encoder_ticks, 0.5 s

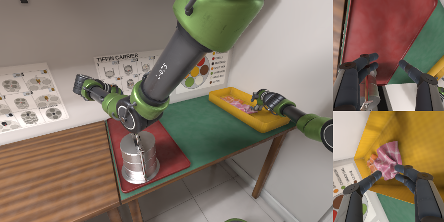R joints 26 -17 101 127 1 52, 502 -434 97, 61 -33 -72, -65 31 -69, 28, tips 0 -23 145, 12 22 146, -12 22 146. L joints 26 33 64 62 -103 98, 630 331 173, 1 -37 -93, 34 -87 35, 45, tips 0 32 146, 12 -30 147, -12 -30 147. Torso joints 687. Base. Camera -85 400 570, 80 -33 -50, -40 -92 -4
2349,1858,3199,3498,2054,2635,28,0,-23,145,12,22,146,-12,22,146,2344,2423,2771,2750,880,3166,45,0,32,146,12,-30,147,-12,-30,147,687,0,0,2048

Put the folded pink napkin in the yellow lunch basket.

2410,1863,3214,3141,1874,2881,28,0,-24,146,12,22,147,-12,23,146,2344,2423,2771,2750,880,3166,45,0,32,146,12,-30,147,-12,-31,147,687,0,0,2048
